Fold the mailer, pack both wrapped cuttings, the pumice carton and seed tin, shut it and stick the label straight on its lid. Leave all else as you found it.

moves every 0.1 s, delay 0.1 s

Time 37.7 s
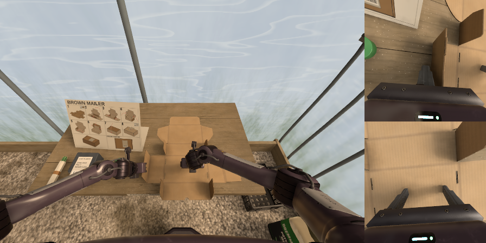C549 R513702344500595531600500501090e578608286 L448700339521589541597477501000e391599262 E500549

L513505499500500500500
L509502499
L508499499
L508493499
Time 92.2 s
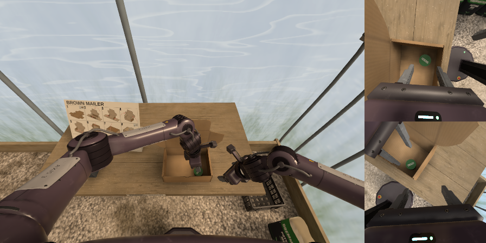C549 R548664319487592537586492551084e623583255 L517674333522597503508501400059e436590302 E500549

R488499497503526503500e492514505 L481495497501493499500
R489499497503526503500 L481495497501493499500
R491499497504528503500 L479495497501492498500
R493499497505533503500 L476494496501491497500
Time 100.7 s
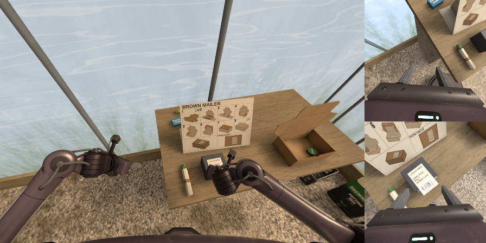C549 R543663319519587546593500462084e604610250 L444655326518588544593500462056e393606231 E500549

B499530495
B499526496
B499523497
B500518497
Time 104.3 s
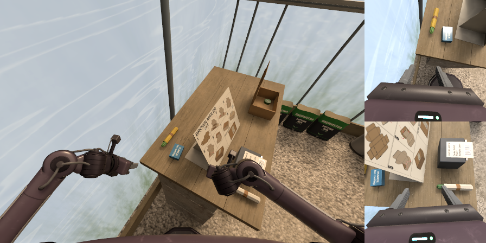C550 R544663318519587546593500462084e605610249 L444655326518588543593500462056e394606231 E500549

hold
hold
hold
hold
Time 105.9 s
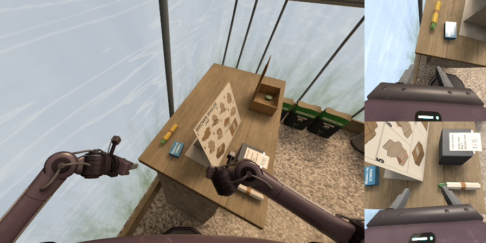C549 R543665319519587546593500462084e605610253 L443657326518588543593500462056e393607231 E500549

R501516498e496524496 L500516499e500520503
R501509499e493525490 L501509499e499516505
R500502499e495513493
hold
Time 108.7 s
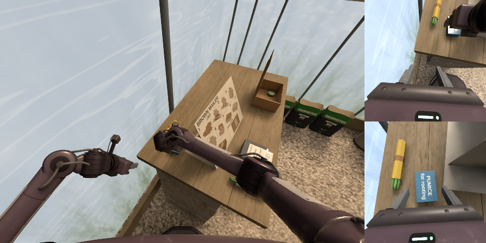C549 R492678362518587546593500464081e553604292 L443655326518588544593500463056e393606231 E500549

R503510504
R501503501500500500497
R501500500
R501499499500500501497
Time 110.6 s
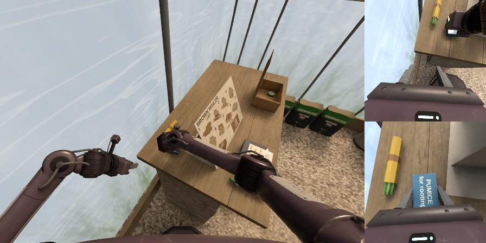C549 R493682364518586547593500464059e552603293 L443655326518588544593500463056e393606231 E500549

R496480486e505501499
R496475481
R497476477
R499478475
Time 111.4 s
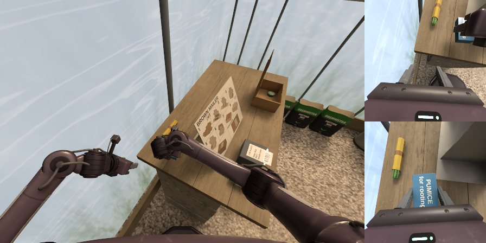C549 R492666346517587547594500465059e561613282 L444655326518588544593500462056e393606231 E500549

R510492471497471498500
R512494472497466498500e535498494
R514495473497465498500e540489502
R518496474496464497500
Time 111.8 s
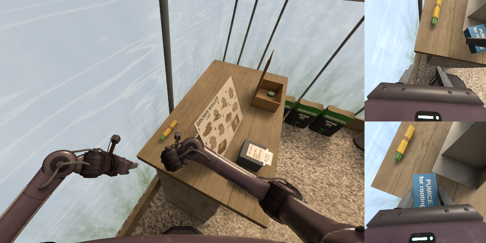C549 R497663334499588548600498507059e577613279 L443655326518588544593500462056e393606231 E500549

R521497475496463497500 L502500503
R524498479497464498500 L513504519501501502500
R527499484497464498500 L526507538502503503500
R529500489496464498500 L531509547503503503500
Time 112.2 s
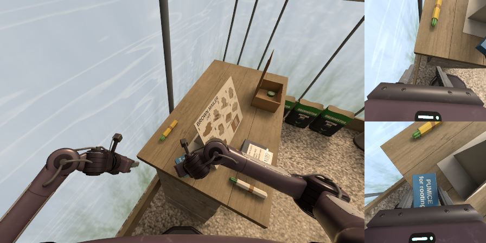C549 R508662324477591535577495564059e598602278 L449657335517588544592502460056e398610241 E500549

R531501492496464498500 L531509548503503503500
R531500493497464498500 L531509547503503504500
R530500493497464498500e519477500 L531508546503503504500
R523500494497465498500e509482507 L530508545503503503500
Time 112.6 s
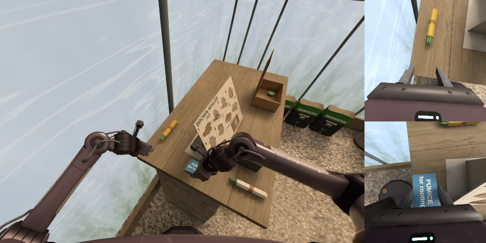C549 R519662320467593517538497593059e610591275 L461661354514587547590508457056e409615259 E500549

R516500495497468498500 L529509546503503503500
R507500496498480498500 L529509547503503503500
R501499498500493499500 L528509545503503503500
L522506535503503503500
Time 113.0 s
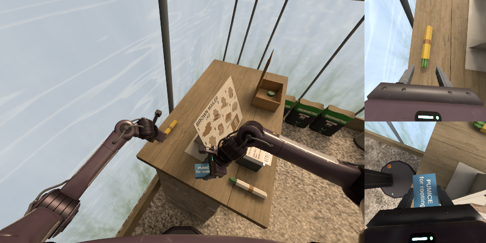C550 R525662318466594500500500600059e610588277 L475666377512586549587515452056e421612277 E500549

L513503521503503503500
L506500509
R499499499
L499500499501500500500
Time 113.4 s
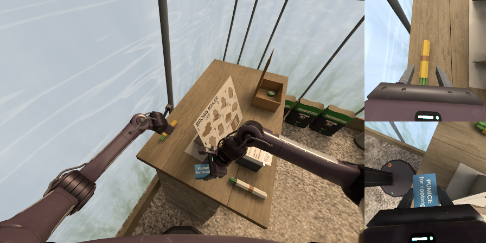C550 R525662319466594500500500600059e610588278 L479667384511585551585519450056e425609282 E500549

hold
hold
L501511506500500500497
L502522513
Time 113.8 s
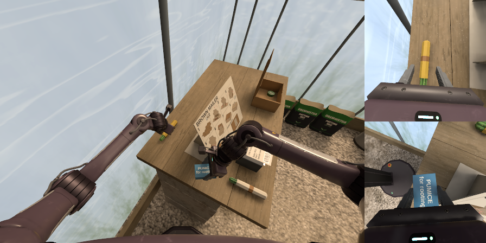C550 R525662319466594500500500600059e610588278 L479668384511585552585519451056e426609283 E500549

L503526516
L503525514
L502517510500500500497
L500509505
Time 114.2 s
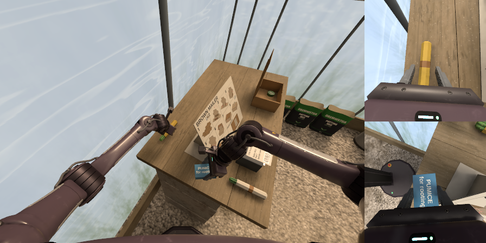C550 R525662319466594500500500600059e609588277 L480679391510585551585519450049e433606288 E500549

L500503501501500500497
L500500499
L499499498500500499497
hold
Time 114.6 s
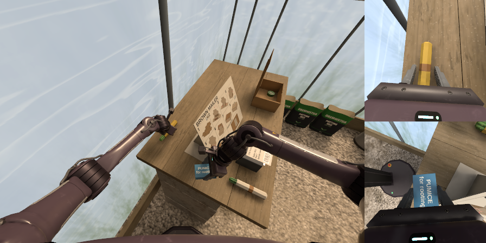C550 R525662319466594500500500600059e610588278 L481681392511585552585520450043e434606289 E500549

L499499499500500500497
hold
L499499499500500500497
hold
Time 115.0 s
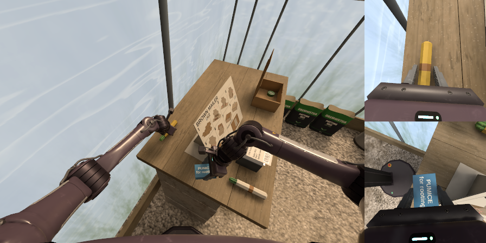C550 R525662319466594500500500600059e609588278 L481681392511585551585519450038e434606289 E500549

L500498499500500500497
hold
L499499499500500500497
hold
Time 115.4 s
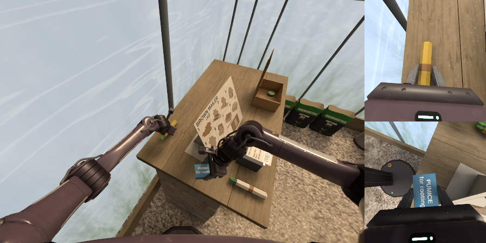C550 R525662319466594500500500600059e609588278 L481681392511585551585519450032e435606289 E500549

L499499498501500500497
hold
hold
hold
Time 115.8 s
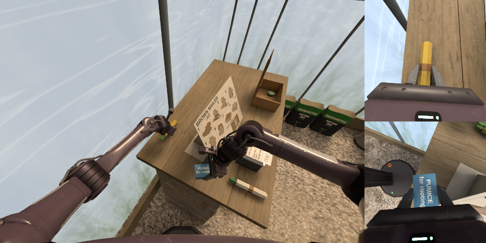C550 R525662319466594500500500600059e610588278 L481681392511585552585519450031e434606288 E500549

hold
L499487494
L497475487
L492466477
L486462467
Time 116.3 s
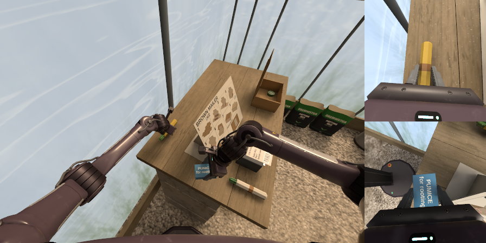C550 R525662318466594500500500600059e609588277 L480674388511585552585519450031e427609283 E500549

L481468458e469508473
L477478453
L476487450
L476492449
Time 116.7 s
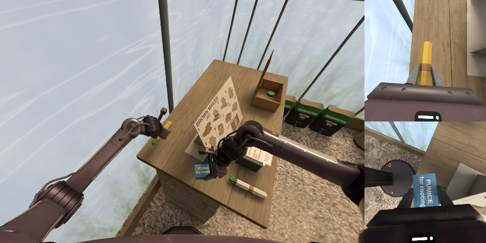C549 R525662319466594500500500600059e610588278 L471662370511585552585520451031e413613269 E500549

L476493448499500500500
L477494450
L482496461
L488498474
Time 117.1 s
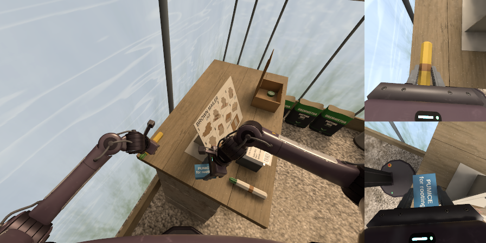C549 R525662319466594500500500600059e610588278 L462659348511585552585519450031e401612252 E500549

L494499487
hold
hold
hold
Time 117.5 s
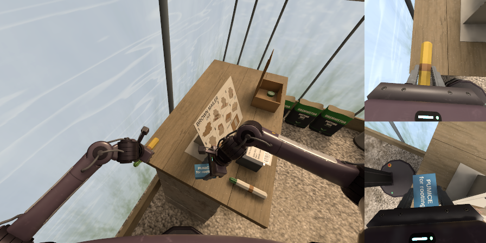C549 R525662319466594500500500600059e610588278 L459659344511585551585519450031e399611249 E500549

hold
R500494498e500495501 L500494498e499494503
R500486499e499487501 L500486499e499486503
R500479499e499481501 L500479499e501481502
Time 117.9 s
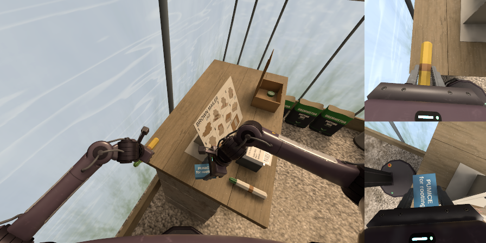C549 R525662319466594500500500600059e610588278 L459658344511585551585519450031e399610250 E500549

R500475499e499479501 L500475499e502480502
R501474499e500478502 L500474498e503481502
R500476499e500479502 L500476499e502481502
R500481499e499481501 L500481499e501480502
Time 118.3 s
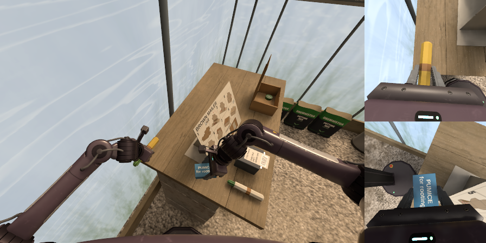C549 R525661319466594500500500600059e610586278 L460657344511585551585519450031e399609250 E500549

R500488499e498484500 L500488499e499480500
hold
hold
hold
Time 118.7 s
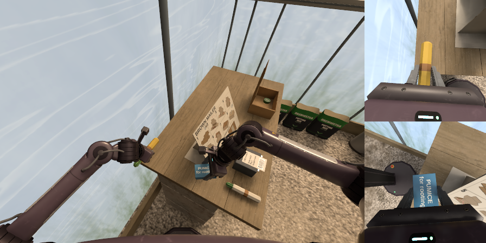C549 R525663319466594500500500600059e610588278 L459659344511585551585519450031e399610250 E500549

hold
R500498499 L500498499
B500499501
B498495503
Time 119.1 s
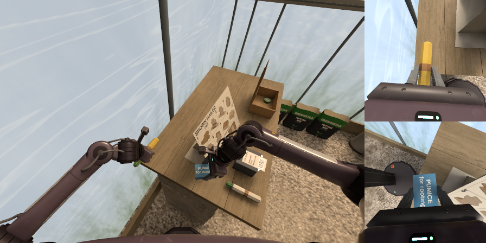C549 R525662319466594500500500600059e610588278 L459659344511585551585519450031e399610250 E500549

B495487507
B491479511
B489472515
R504499497500500501500 B486466519
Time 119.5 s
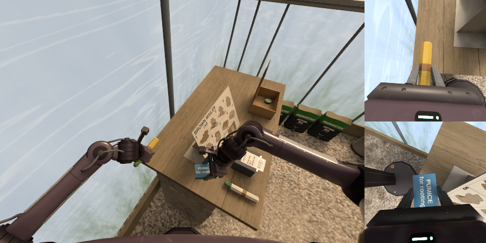C550 R526662318466594500500500600059e611588277 L460659343511585551585519450031e400610249 E500549

B484460523
B482454526
B481450528
B479446531
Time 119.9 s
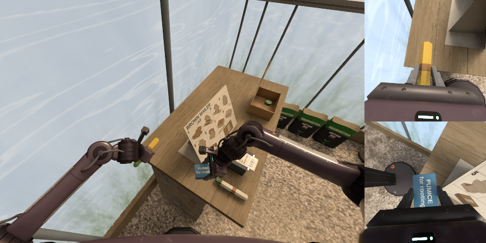C549 R525662319465594500500500600059e608588278 L460659344511585551585519450031e396610252 E500549

B477442533
B476439534
B476436535
B476435536
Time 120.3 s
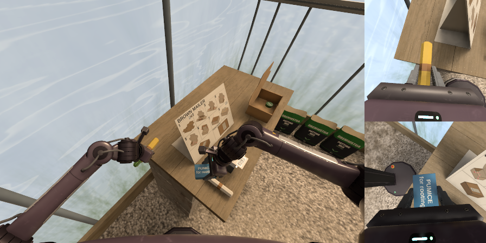C549 R525662319465594500500500600059e607588278 L460659344511585551585519450031e396610253 E500549

B476435536
B476437536
B476438535
B477440534
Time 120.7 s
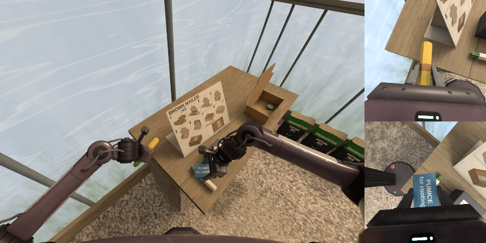C549 R525662319465594500500500600059e607588278 L459659344511585551585519450031e395610253 E500549

B478444532
B479448529
B481452527
B484457524
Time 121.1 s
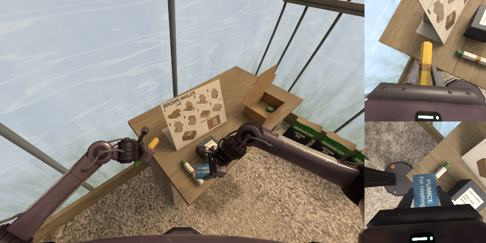C549 R525662319465594500500500600059e609588278 L459659344511585551585519450031e398610250 E500549

B486463521
B488469517
B490476513
B493484509
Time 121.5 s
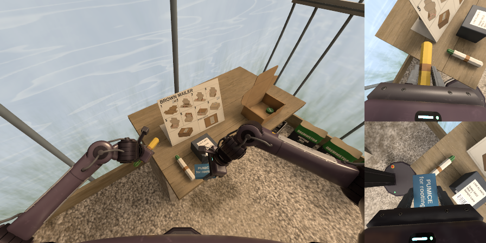C549 R525663319465594500500500600059e609588278 L459659344511585551585519450031e398610250 E500549

B496491506
hold
B501497501
B502492503
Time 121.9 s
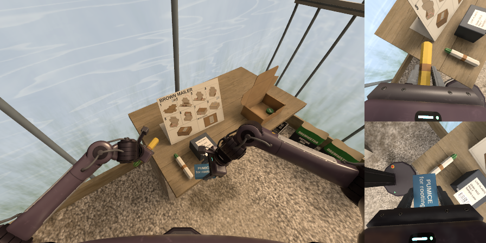C549 R525662319466594500500500600059e610588278 L460659344511585551585519450031e399610250 E500549

B503487505
B505482507
B506477509
B507473511
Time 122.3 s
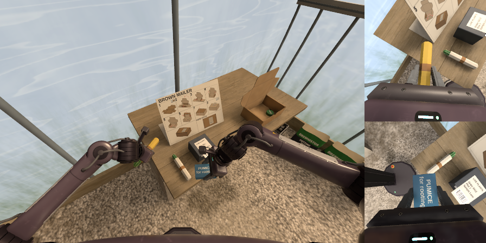C549 R525662319465594500500500600059e609588277 L460659344511585551585519450031e398610250 E500549

B508469512
B510465514
B511462516
B512458517
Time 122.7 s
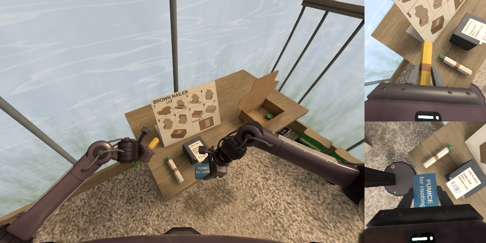C549 R525662319466594500500500600059e608588277 L460659344511585551585519450031e397610250 E500549

B513454519
B514451520
B515448521
B515445522
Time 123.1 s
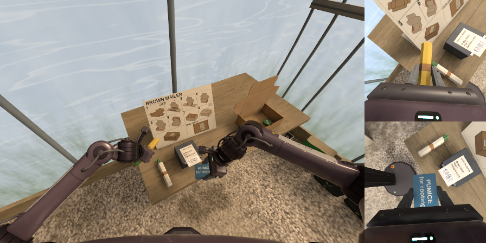C549 R525662319465594500500500600059e610588278 L460659344511585551585519450031e399610250 E500549

B516443524
B517441524
B518438525
B518437526
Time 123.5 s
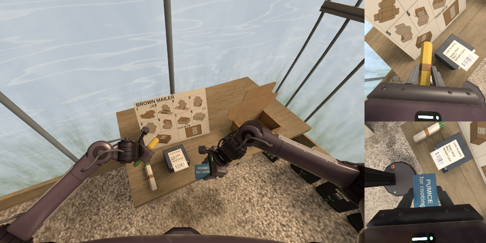C549 R525662319465594500500500600059e610588278 L460659344511585551585519450031e399610250 E500549

B519436527
B519435526
B519434526
B519434527
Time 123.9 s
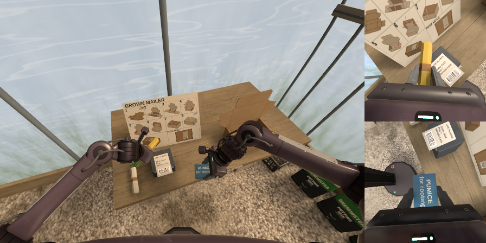C549 R525662319465594500500500600059e610588278 L459659344511585551585519450031e399610250 E500549

B520434528
B519434527
B519435526
B519436526
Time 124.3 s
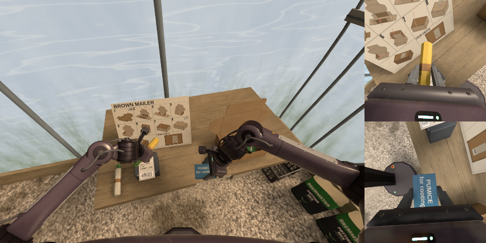C549 R525662319465594500500500600059e606588276 L459659344511585551585519450031e395610250 E500549

B518437526
B517438525
B517440524
B517443524
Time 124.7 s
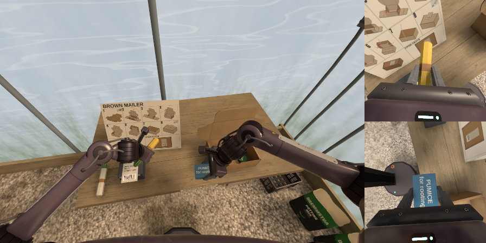C549 R525662319465594500500500600059e610588278 L459659344511585551585519450031e398610250 E500549

B516446523
B515448521
B514451520
B513454519
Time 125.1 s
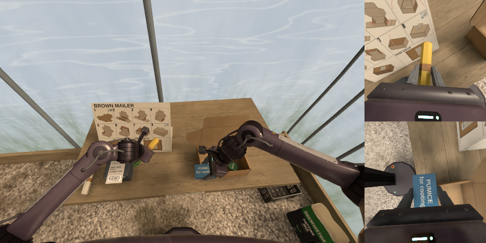C549 R525662319465594500500500600059e609588278 L459659344511585551585519450031e398610250 E500549

B511458517
B510462515
B510465514
B509469513
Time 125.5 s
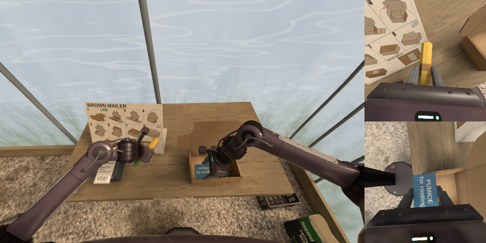C549 R525662319465594500500500600059e609588278 L459659344511585551585519450031e398610250 E500549

B507474511
B506479509
B505482507
B503487505
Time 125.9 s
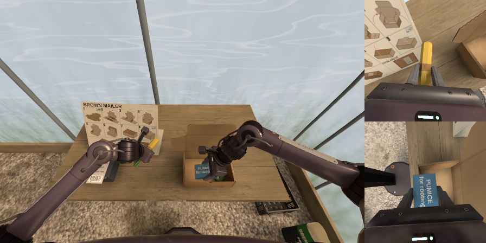C550 R525662319465594500500500600059e609588278 L459659344511585551585519450031e398610250 E500549

B502492503
hold
hold
hold
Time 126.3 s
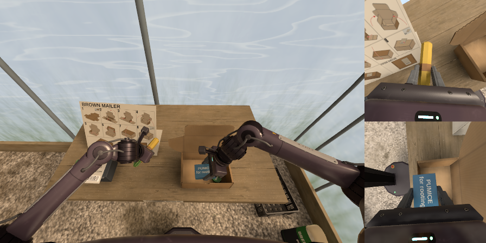C549 R525662319465594500500500600059e610588278 L459659344511585551585519450031e398610250 E500549

hold
hold
hold
R499511506
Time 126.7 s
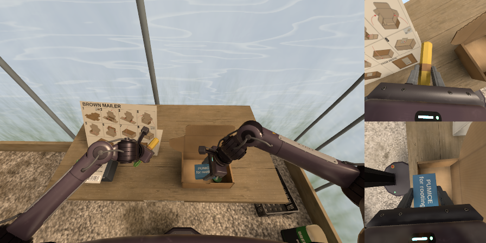C549 R525662319465594500500500600059e610588278 L459659344511585551585519450031e399610250 E500549

R497522513
R496525515
R496527514
R497535508
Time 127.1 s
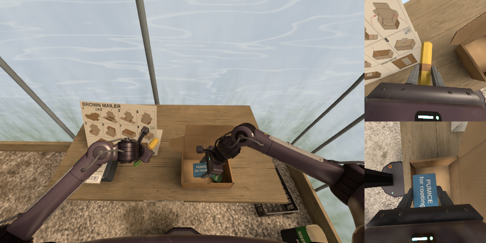C549 R523676326465594500500500600059e604592280 L460659344511585551585519450031e399610250 E500549

R499544502
R501548499
R501545498
R501531498
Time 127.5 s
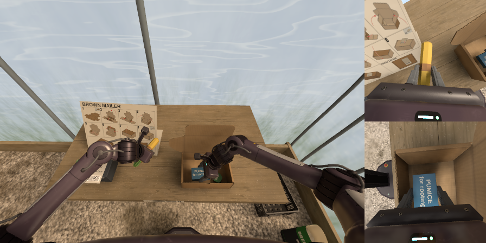C549 R523694326465594500500500600059e598600280 L459659344511585551585519450031e398610250 E500549

R500515499501500499510
R500506499
R500501499500500500500
hold
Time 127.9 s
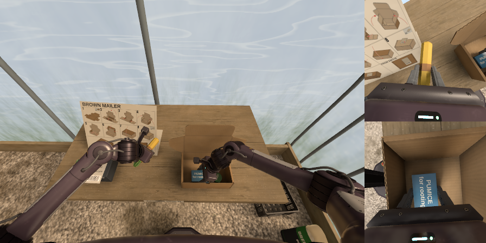C549 R523698326466594500500500600059e596601280 L459659344511585551585519450031e399610250 E500549

hold
hold
R500499499 L501498496500502501500
R500493499 L503493480501514503500
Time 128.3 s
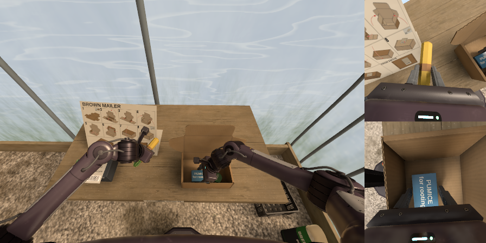C549 R523698326466594500500500600069e596601280 L460659343511585551584519449031e398610250 E500549

R500485499 L509490466501527506500
R500469499 L529500475501533507500
R500457498 L551515492501533507500
R502453500e512483505 L561521504502533507500
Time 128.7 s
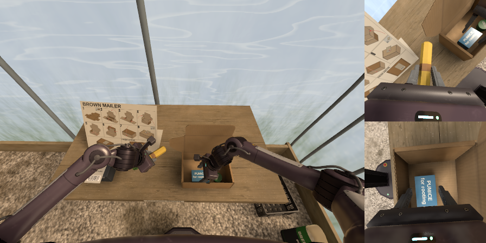C549 R523686326466594500500500600069e601597280 L473660335525586544551527418031e398609253 E500549

R507456500500501500500e513482504 L563521507502533507500
R529470497499507498500 L561518506501531507500
R554485493498513495500 L561514505501527506500
R566491490499516494500 L561509505501516504500
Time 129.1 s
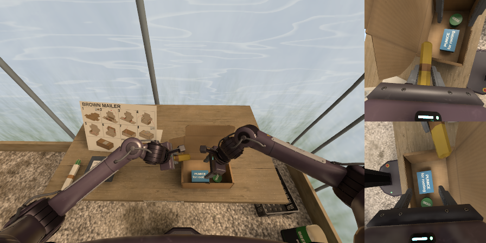C550 R540672324471596503514501599069e611589275 L503669338534589531502532405031e414613268 E500549

R567491490499517494497 L562507506501505501500
R566491492499517494500 L561505506
R565492492498517493500 L557503507
R565492492498517493500 L543501506
